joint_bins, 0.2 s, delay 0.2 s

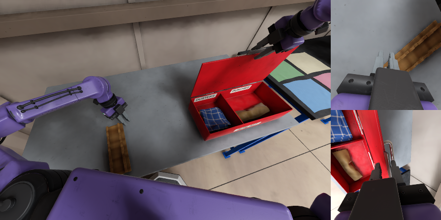R joints 133 49 61 79 -40 -84 -66, 633 -291 336, 44 21 -87, 79 37 49, 27. L joints 96 82 79 127 -46 -93 -42, 366 246 88, -14 -31 -94, -92 39 1, 16. Torso joints 747. Base. Head 9 56. Camera 120 11 601, 55 8 -83, 15 -99 0

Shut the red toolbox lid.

135 149 126 151 117 137 130 72 128 128 128 128 128 128 128 42 128 128 128 128 128 128
